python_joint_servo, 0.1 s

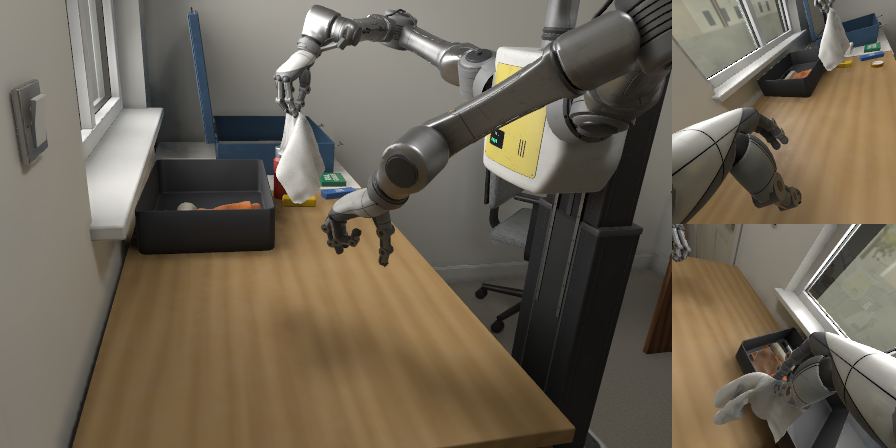R joints 70 95 -58 130 90 -59 30, 548 -335 309, -8 -3 -100, 89 45 -8, 0, tips 18 48 132, 27 60 135, 6 57 134, -11 46 60. L joints 107 81 -125 128 111 -16 1, 525 238 169, -19 -18 -97, -68 73 0, 69, tips 12 -8 134, 25 -93 135, 7 -94 136, -11 -43 71. Torso joints 697. Base. Camera 791 1065 551, -24 -90 -36, -97 23 5
right.servo_j([1.214, 1.666, -1.013, 2.272, 1.572, -1.034, 0.517])
right.gripper.move(0.000)
right.move_thumb(0.018, 0.048, 0.132)
right.move_index(0.027, 0.060, 0.135)
right.move_middle(0.006, 0.057, 0.134)
right.move_ring(-0.011, 0.046, 0.060)
left.servo_j([1.863, 1.416, -2.176, 2.228, 1.934, -0.281, 0.022])
left.gripper.move(0.069)
left.move_thumb(0.012, -0.008, 0.134)
left.move_index(0.025, -0.093, 0.135)
left.move_middle(0.007, -0.094, 0.136)
left.move_ring(-0.011, -0.043, 0.071)
torso.move(0.697)
base.move(0.000, 0.000, 0.000)

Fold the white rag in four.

right.servo_j([1.239, 1.632, -0.987, 2.256, 1.657, -1.037, 0.383])
right.move_thumb(0.020, 0.069, 0.122)
right.move_index(0.022, 0.047, 0.130)
right.move_middle(0.005, 0.047, 0.128)
left.servo_j([1.761, 1.434, -2.005, 2.163, 2.131, -0.386, -0.101])
left.move_thumb(0.012, -0.009, 0.134)
left.move_middle(0.007, -0.093, 0.136)
